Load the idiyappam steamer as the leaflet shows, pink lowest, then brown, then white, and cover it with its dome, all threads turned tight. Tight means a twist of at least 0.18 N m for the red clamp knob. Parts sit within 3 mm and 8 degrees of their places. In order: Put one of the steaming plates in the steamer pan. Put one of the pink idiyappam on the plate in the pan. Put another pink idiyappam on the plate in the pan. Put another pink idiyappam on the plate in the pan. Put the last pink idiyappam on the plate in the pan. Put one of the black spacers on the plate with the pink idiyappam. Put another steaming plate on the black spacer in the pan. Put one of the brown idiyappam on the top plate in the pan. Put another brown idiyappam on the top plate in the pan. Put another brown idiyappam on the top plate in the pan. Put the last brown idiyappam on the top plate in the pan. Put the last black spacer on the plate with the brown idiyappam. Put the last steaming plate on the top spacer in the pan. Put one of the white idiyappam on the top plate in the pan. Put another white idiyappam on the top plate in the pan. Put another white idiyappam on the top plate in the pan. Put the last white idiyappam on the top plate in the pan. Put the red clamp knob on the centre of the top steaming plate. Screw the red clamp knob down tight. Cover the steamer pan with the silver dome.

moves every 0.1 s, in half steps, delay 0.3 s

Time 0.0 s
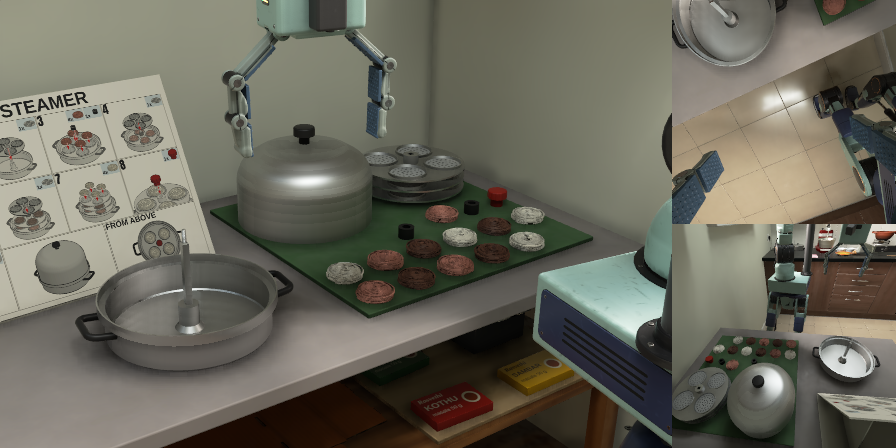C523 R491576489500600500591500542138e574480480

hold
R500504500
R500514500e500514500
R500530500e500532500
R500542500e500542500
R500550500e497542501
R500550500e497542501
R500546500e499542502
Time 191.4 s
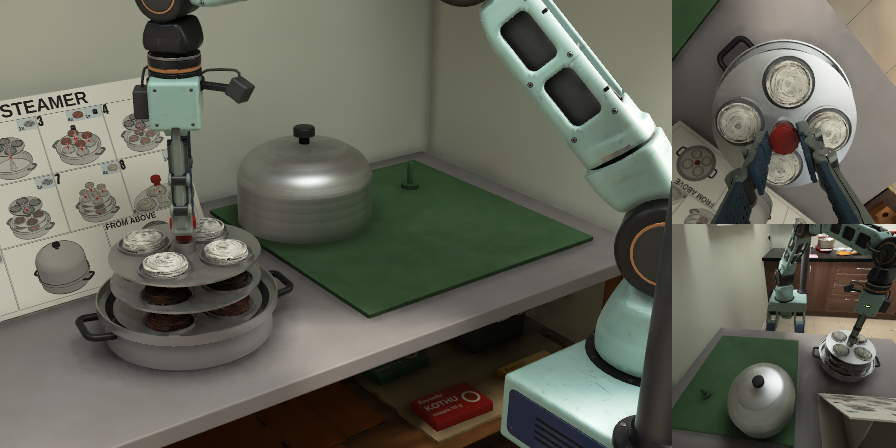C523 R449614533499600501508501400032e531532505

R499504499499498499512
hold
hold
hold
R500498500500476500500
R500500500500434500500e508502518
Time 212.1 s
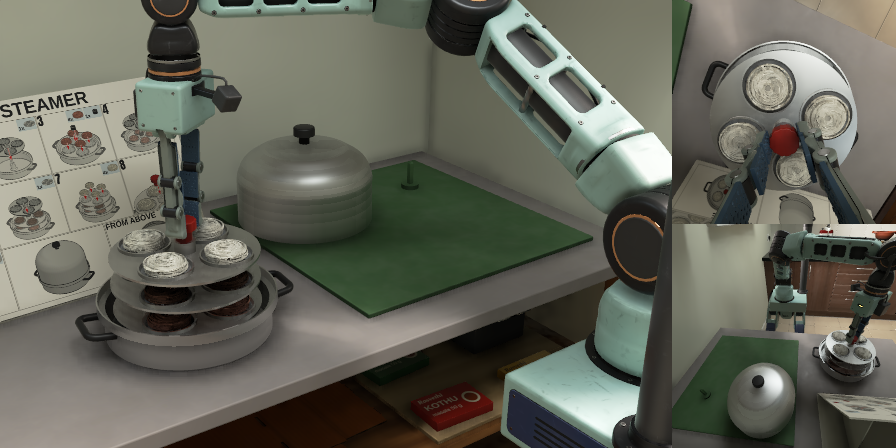C523 R449615533500600499460500408032e536549537

R500500500500608497500
R501500501500610497500e499484483
R501500501500608497500
R501500501500608497500
R501500501500606497500
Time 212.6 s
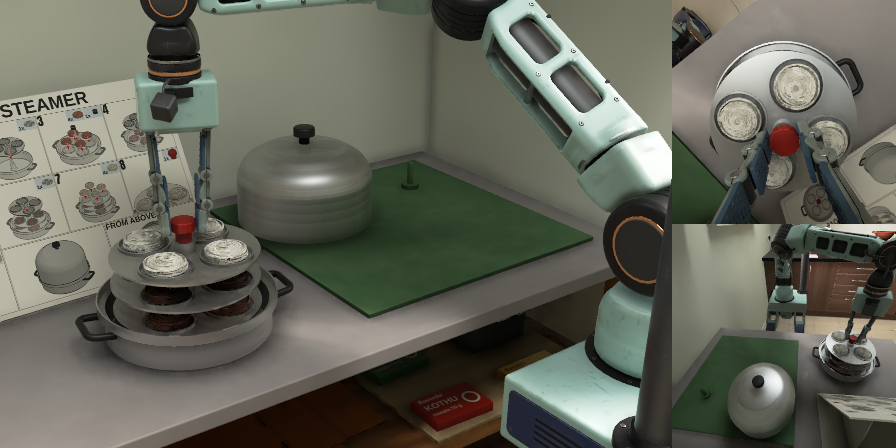C523 R448615532499600500401499485032e536544532

R501500501500606497500
R503500500500608497500e495492479
R503500500500608497500
R503500500498606496500
R503500500497608497500
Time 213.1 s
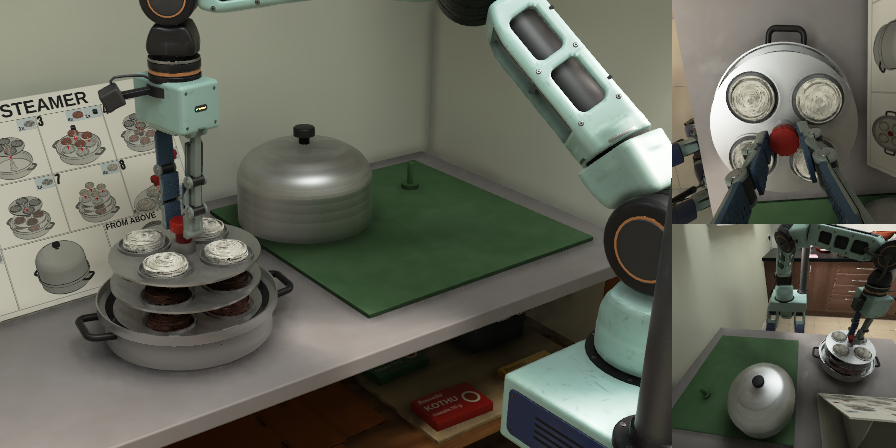C523 R448615532499600500428499570032e536539526

R504500498497610497500
R504500498499608499500
R504500498499606499500e496492486
R504502498499606499500
R503502497499608499500
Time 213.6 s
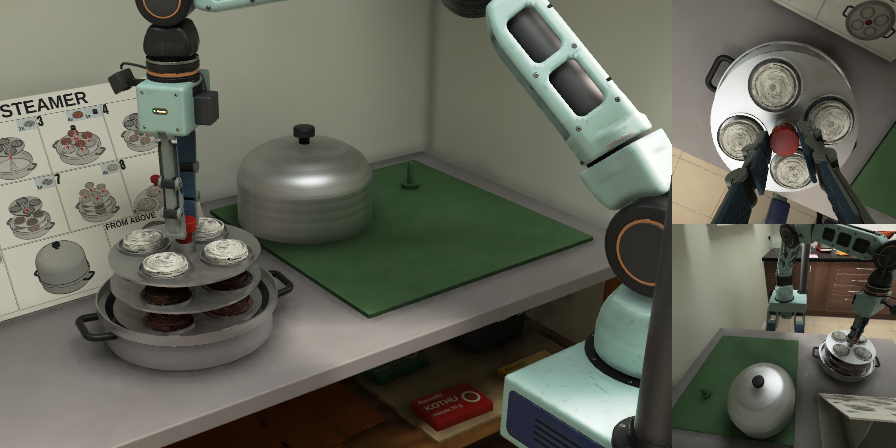C523 R448615533499600501532500595032e535536520

R503502497499610499500
R503502497499596499500
R503502497499574499500
R501502496499560499500
R501502496499556499500
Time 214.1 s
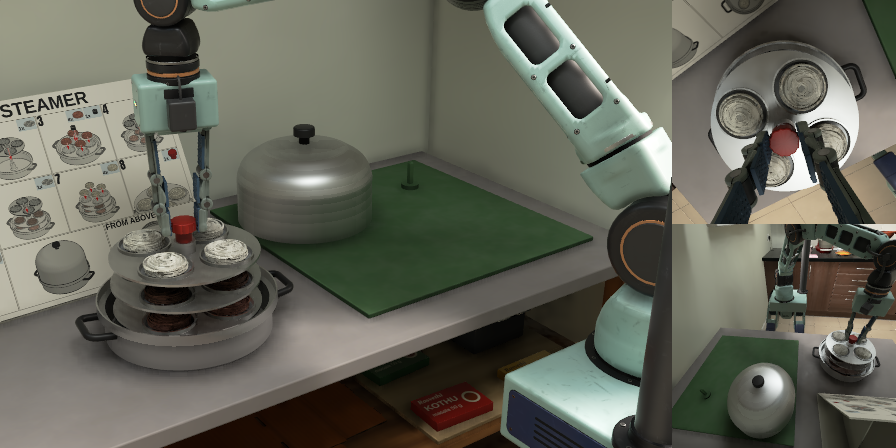C523 R448615533500600501597500522032e534534515

R501502496499556499500
R501502496500556500500
R501500496500542500500
R500500497499520499500
hold
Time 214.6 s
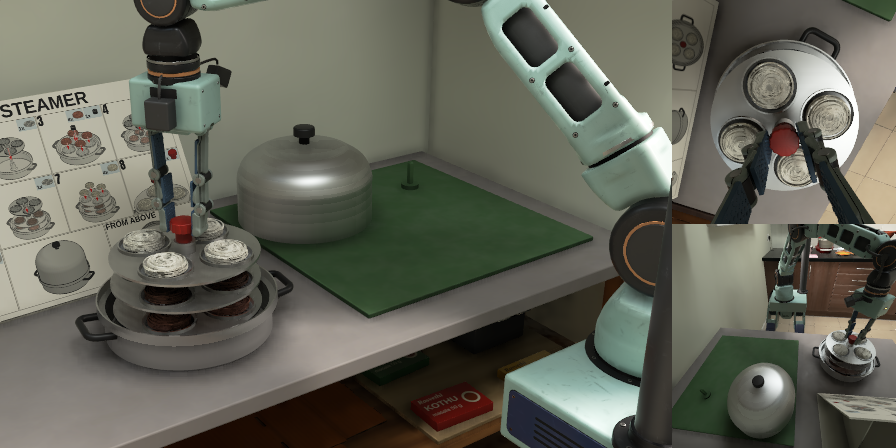C523 R449615533500600500593500463032e533533511

hold
R500500497500510500500
R500500497500516500500
hold
hold
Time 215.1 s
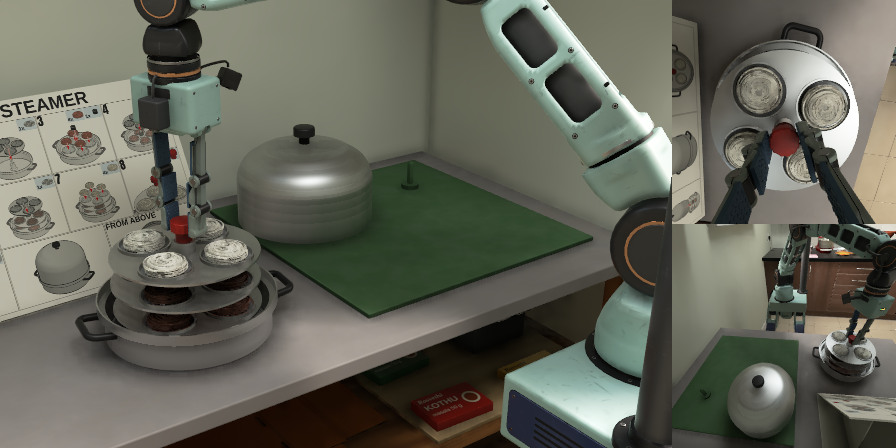C523 R449615533500600500584500446032e533533510

R500500497499502499518
hold
R499500499500502500500
hold
hold
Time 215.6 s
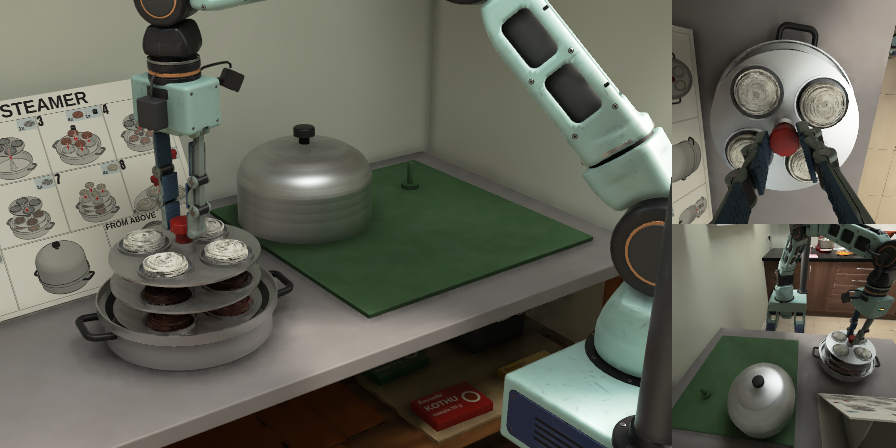C523 R449615533500600500580500441035e532533510

hold
R501474501
R503448505500498500506
R513440528503490500500
R523450555503482500500e517496520
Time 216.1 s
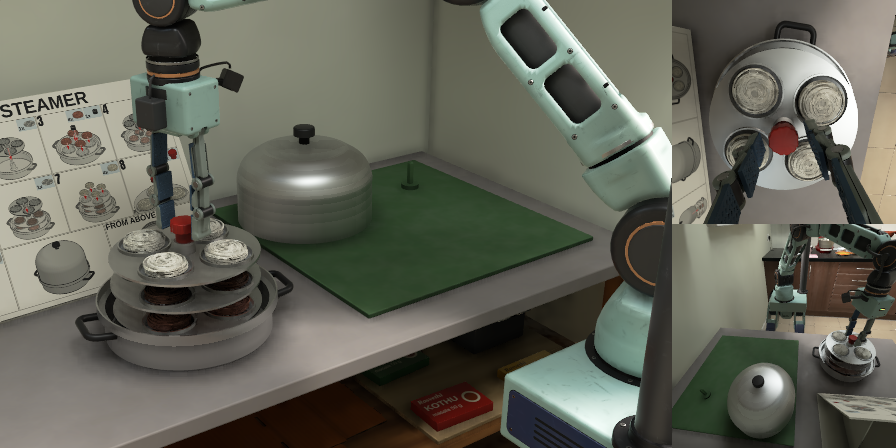C523 R449615533500600500580500440050e532533509

R531470576506474500500e523496528
R535490584507468501500
R536500586508466499500
R536500588508466499500
R536498588508466499500
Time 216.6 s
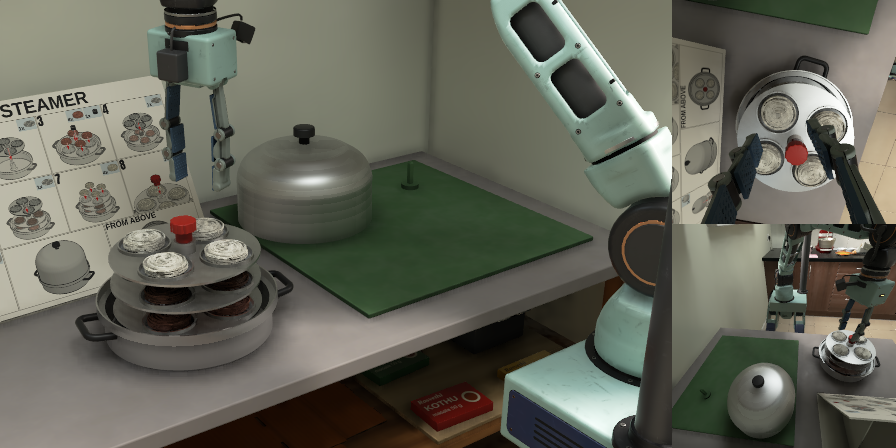C523 R454603545500600504588502453056e536531513

R536498588508466499500
R536500586508466499500
R535500587508466499500
R535500587508466499500
R535500587508466499500
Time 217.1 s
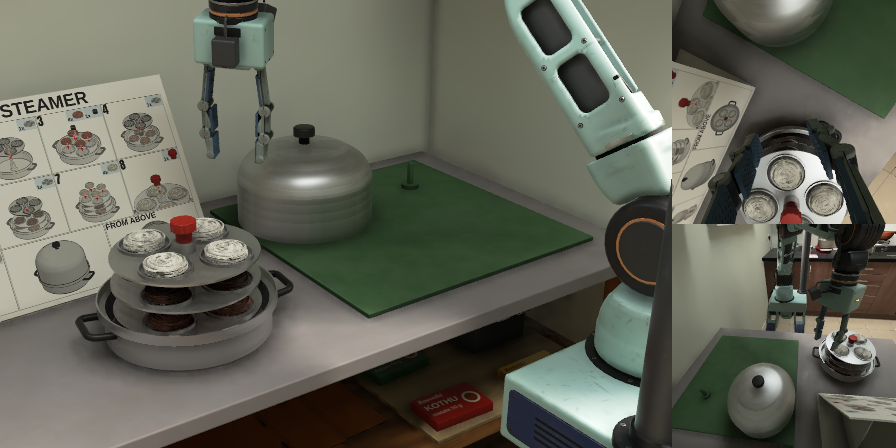C523 R464602569498599510599504484056e542531520

R536500586508466499500
R536498586507466501500
R535500587509466502500
R535500587510466501500
R538498587508466499500
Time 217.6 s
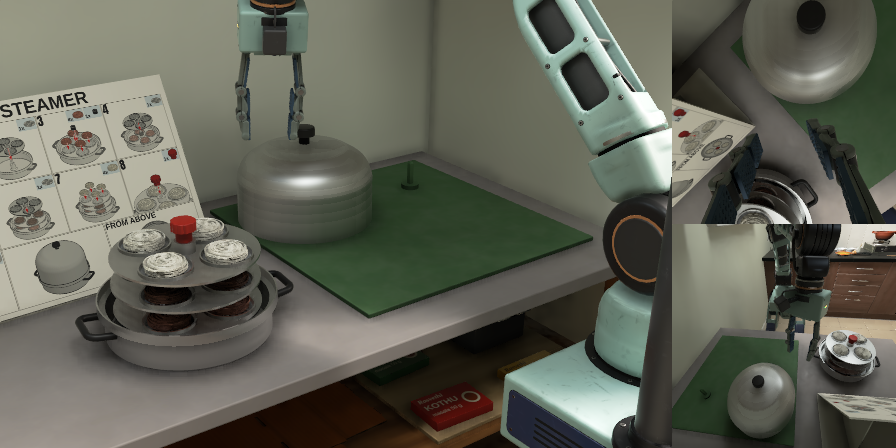C523 R474602593494599515598503517056e548533528

R536500586508466499500
R532500579508466499500
R523500561508470499500
R513500533507482501500e517510520
R506500511e513500509
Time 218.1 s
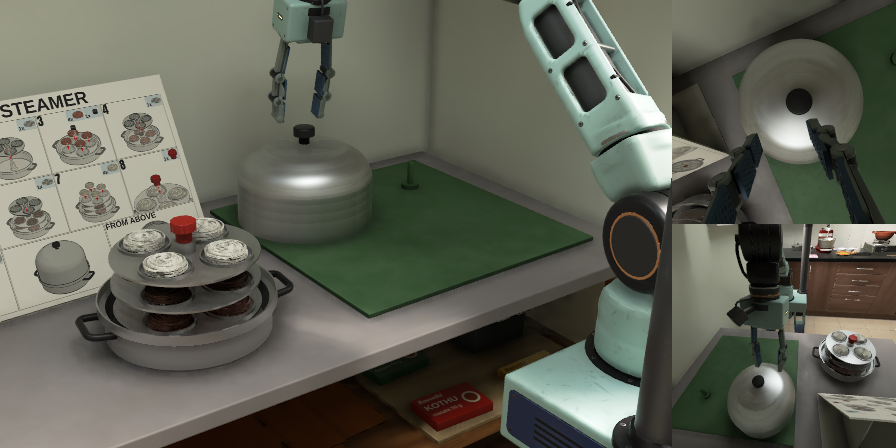C523 R483602614489598519589502545056e553538538

Re504496501
R499500499500500500500
hold
hold
R495524509
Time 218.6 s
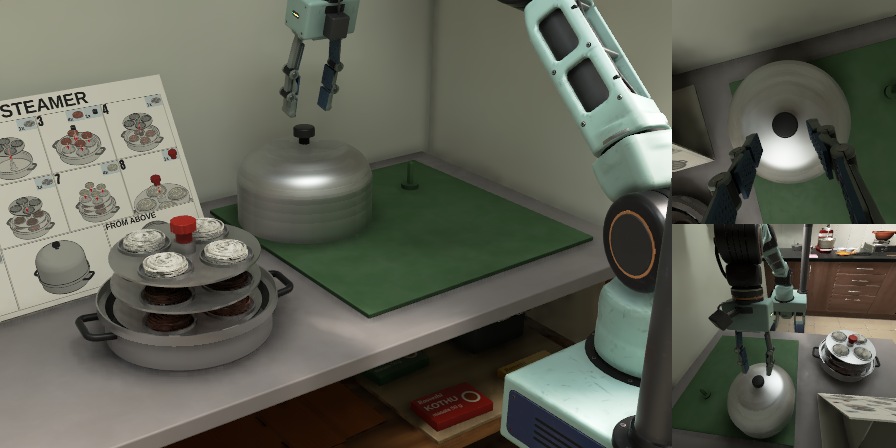C523 R487602622485597521582500558056e556541543

R491548516
R492552515
R495540506
R499528501
R499518501
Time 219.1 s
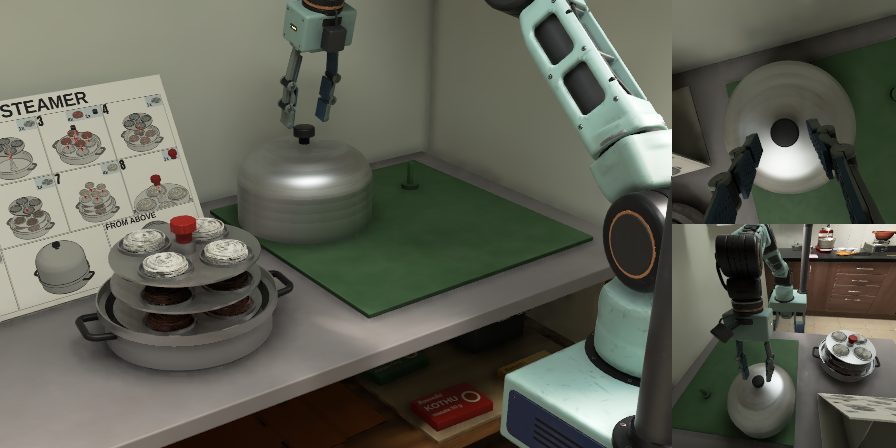C523 R486609625486597521581500558056e555543545

R501508501
R500502500
hold
R500500500500500500468
R500500500
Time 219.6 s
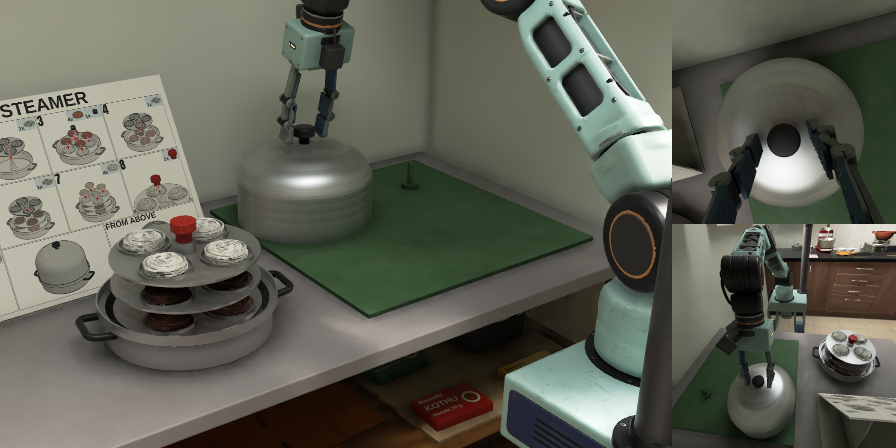C523 R485615625485597521581500558056e554545546

hold
hold
hold
hold
hold
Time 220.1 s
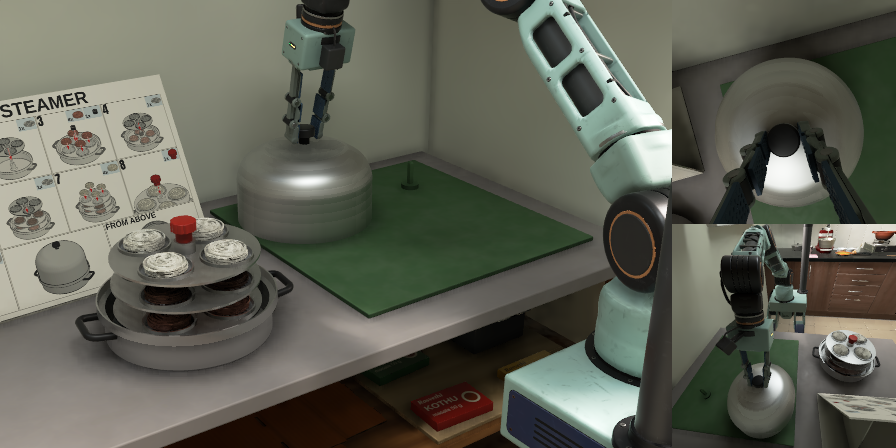C523 R485615625485597521581500558035e555545546

hold
R499472499
R497444492
R491422468
R487418443
R481424422
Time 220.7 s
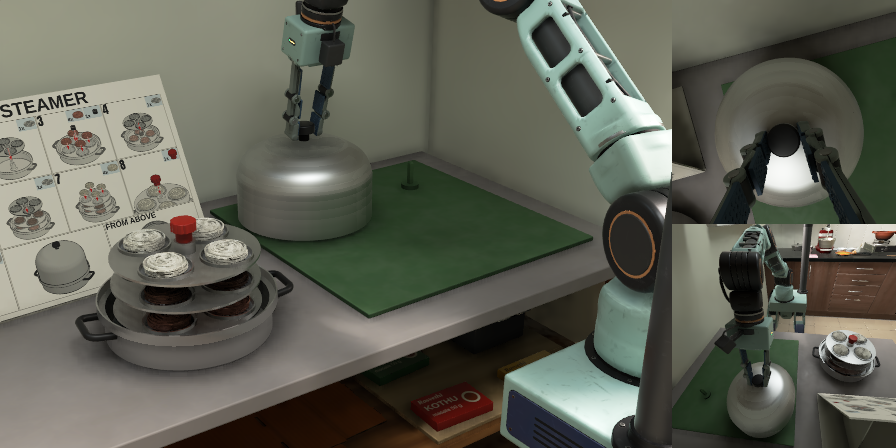C523 R485611625486597521581500558035e554545546

R479434412
R478440408
R479440409
R473440410
R468442413
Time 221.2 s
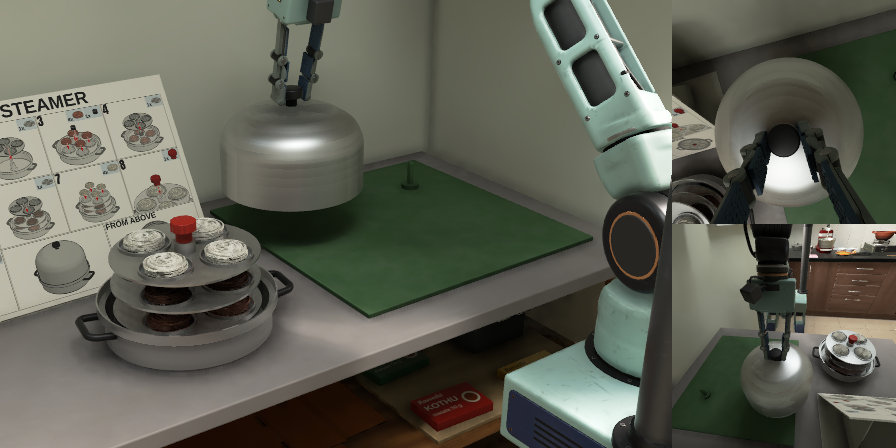C523 R481592607485597521582499558034e555534535

R462448410
R461454409
R459460408
R459466405
R457478403
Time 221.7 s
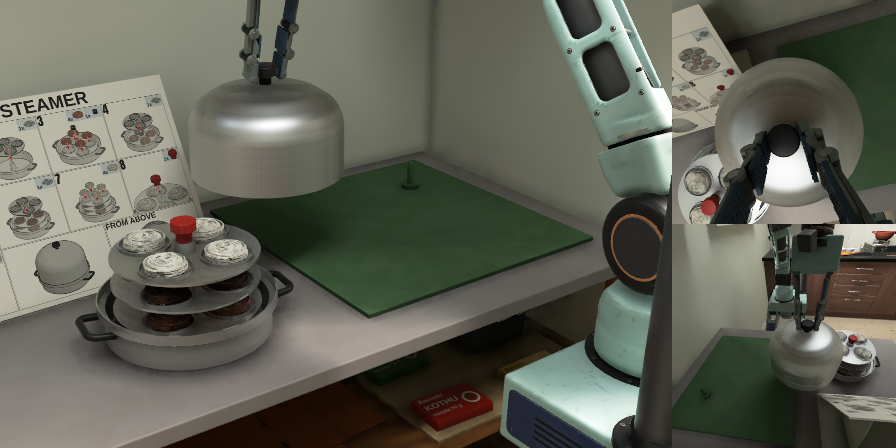C523 R472578582486597521582499558034e555525522

R457486401
R457492401
R457496401499498501500e483500477
R457498403e480502480
R462498413e476504479
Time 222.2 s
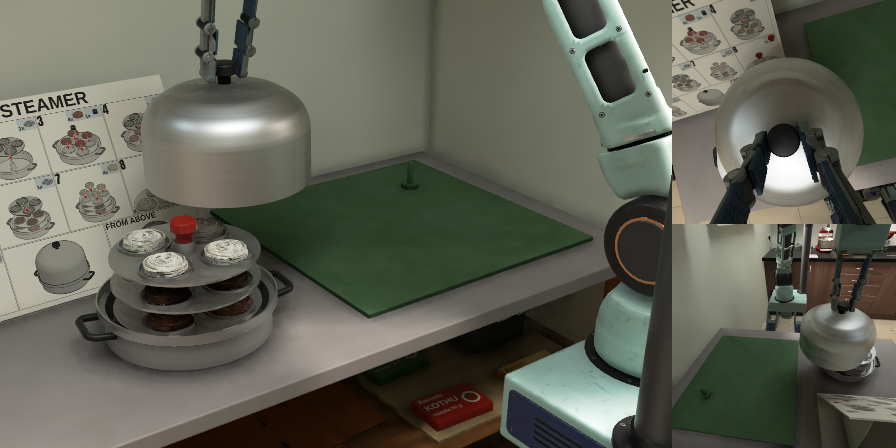C523 R460571556486597522582499558034e551522512

R470496428e478506483
R480496450e484504488
R490496475
hold
hold
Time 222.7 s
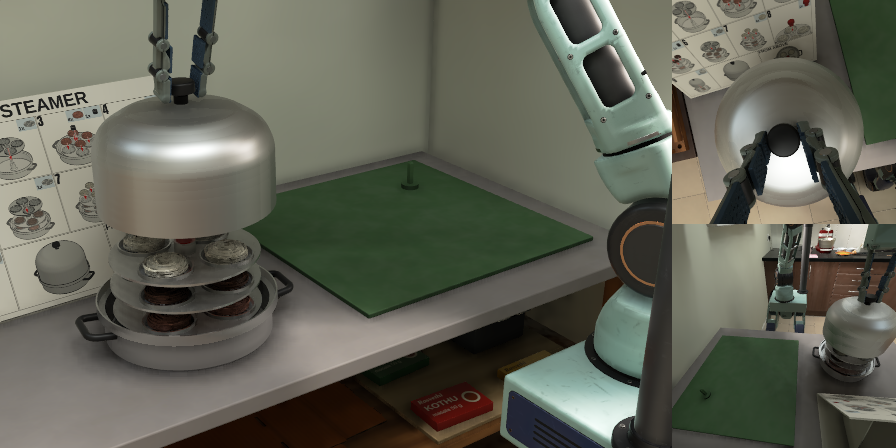C523 R450571534485597521581500558034e545523505

hold
R500520500
R500544500
R501562501
R501568501
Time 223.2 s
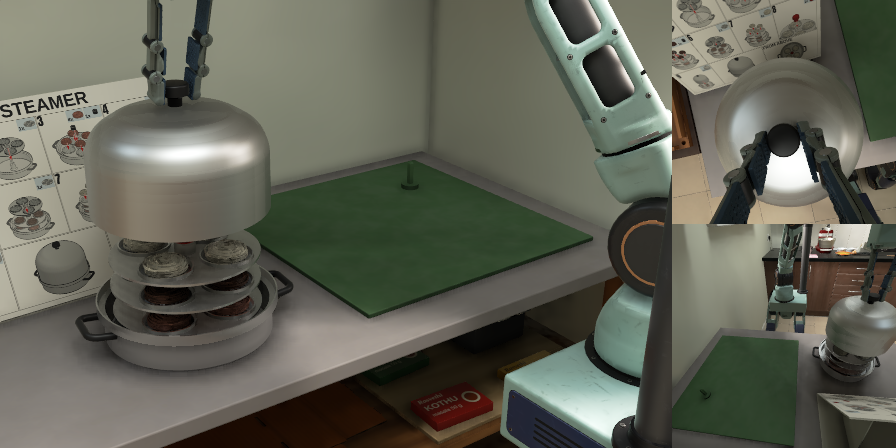C523 R449571532485597521581500558034e544523505

R501574501
R501574499
R501562499
R503548500
R503534500
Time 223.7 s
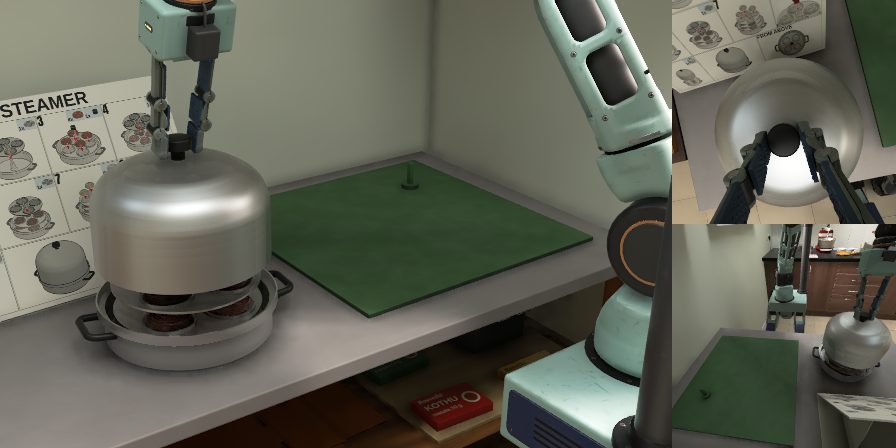C523 R449591532485597521581500558035e547522505

R501522499
R501512499
R500508500
R500502500
hold
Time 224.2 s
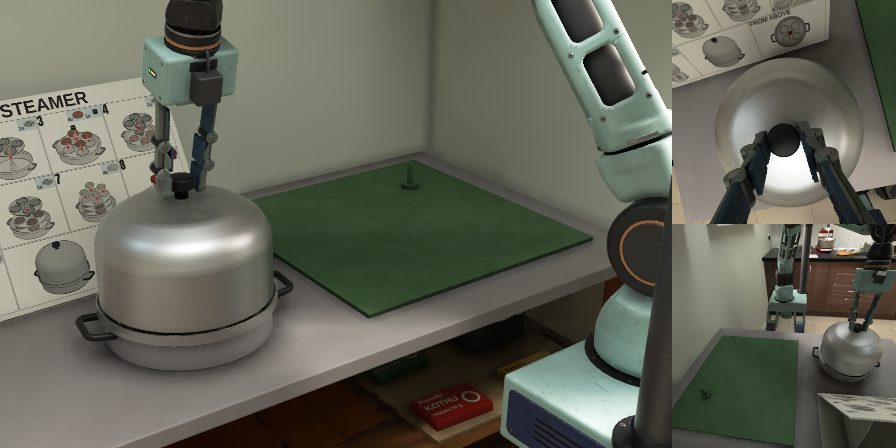C523 R449602532485597521581500558034e546523506

hold
hold
R500502500
R500508500
R501510499
R501506499
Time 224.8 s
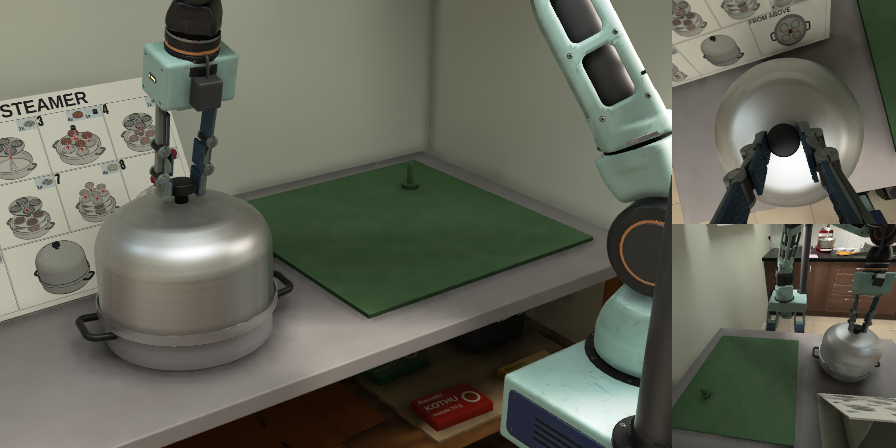C523 R449603532485597521581500558034e546523506

hold
R500502500
hold
hold
R500498500
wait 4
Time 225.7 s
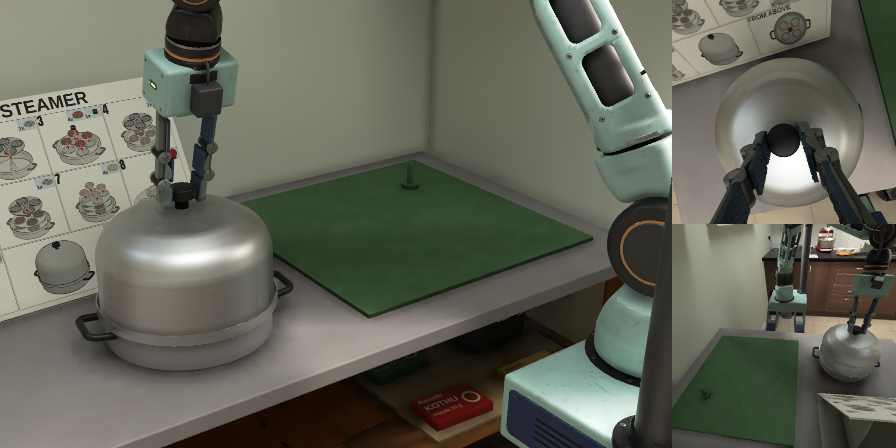C523 R449605532485597521581500558034e545523506

hold
hold
hold
R500500500500500500521
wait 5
R500496500
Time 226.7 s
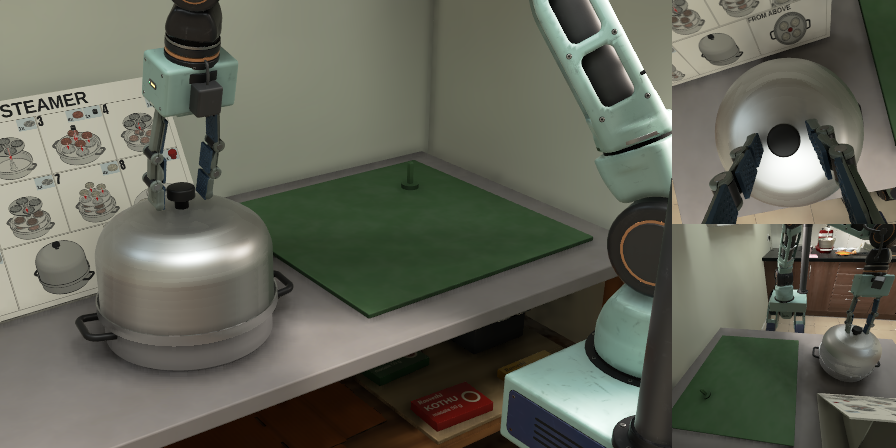C523 R449605532485597521581500558056e545523506

R501478499
R501456499
R505440494
R506438490
R506448490
R505464494
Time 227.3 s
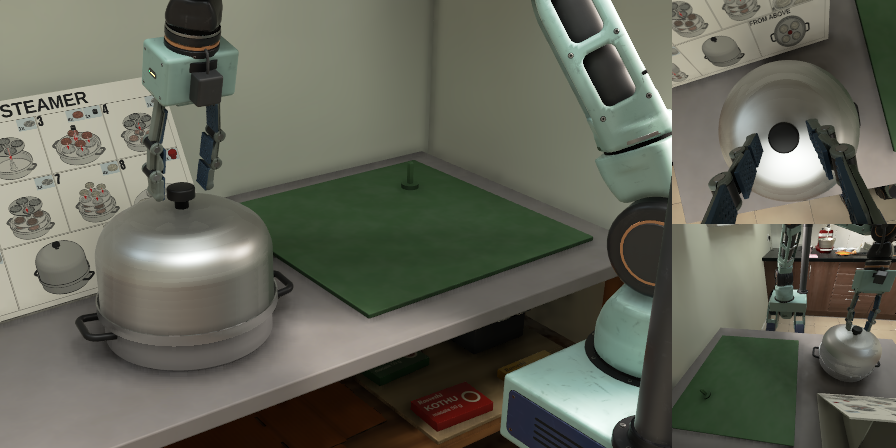C523 R449600532485597521581500558056e546523506

R503484497
hold
hold
hold
hold
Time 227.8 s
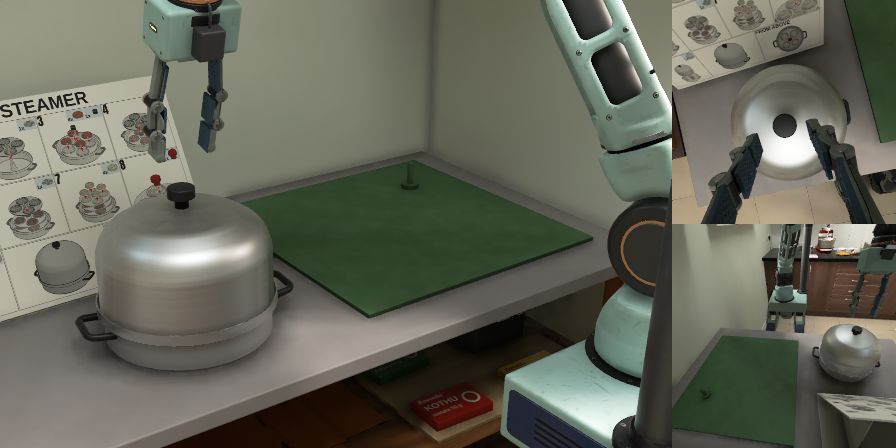C523 R451588530485597521581500558056e548521504

hold
hold
hold
hold
hold
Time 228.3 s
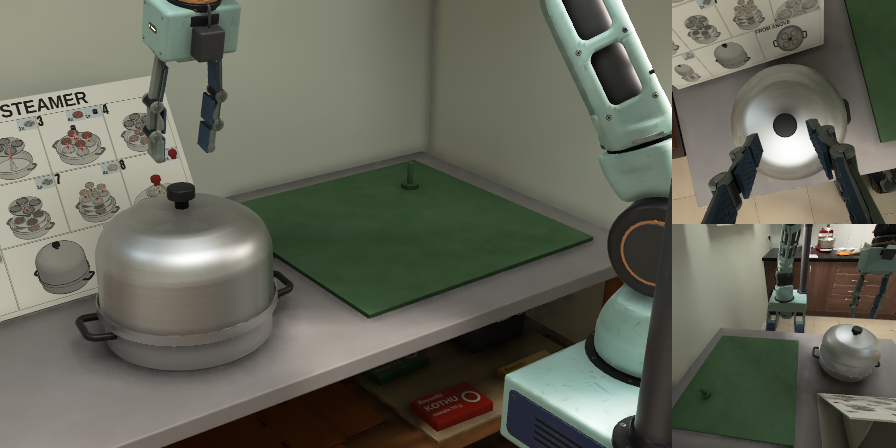C523 R450588530485597521581500558056e548521504

hold
hold
hold
hold
hold
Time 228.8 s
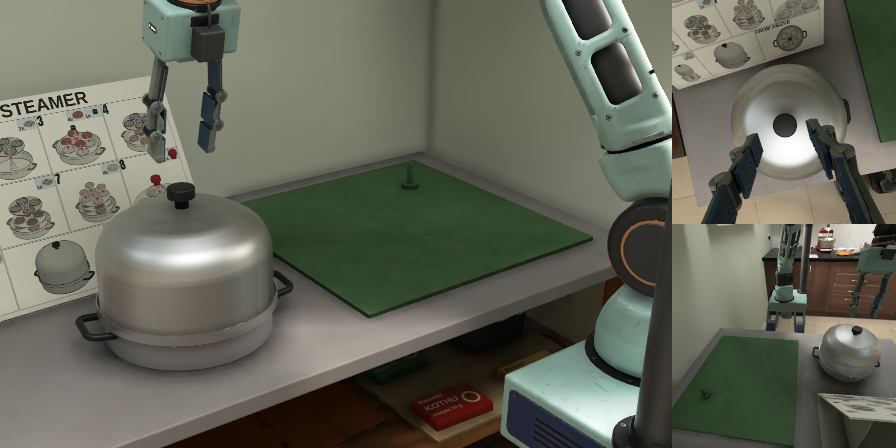C523 R450588530485597521581500558056e548521504

done
